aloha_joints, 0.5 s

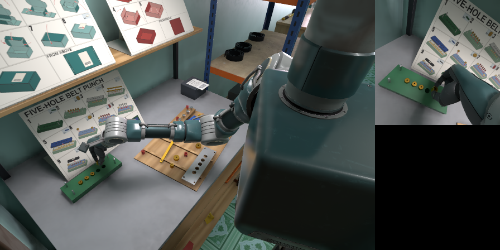R joints 23 24 -30 91 7 -69 56, 607 -157 77, 8 15 -99, 92 -39 2, 3, tips 15 34 124, 16 59 125, 7 45 63, -10 42 56, -22 42 51. Torso joints 813. Base. Camera 141 264 736, 20 -73 -66, -96 -29 3
[0.404, 0.421, -0.519, 1.580, 0.122, -1.202, 0.984, 0.03, 0.015, 0.034, 0.124, 0.016, 0.059, 0.125, 0.007, 0.045, 0.063, -0.010, 0.042, 0.056, -0.022, 0.042, 0.051, 0.813, 0.000, 0.000, 0.000]

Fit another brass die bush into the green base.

[0.407, 0.390, -0.537, 1.480, 0.111, -1.099, 0.965, 0.00, 0.017, 0.051, 0.117, 0.019, 0.042, 0.119, 0.007, 0.045, 0.062, -0.011, 0.043, 0.056, -0.021, 0.041, 0.051, 0.813, 0.000, 0.000, 0.000]
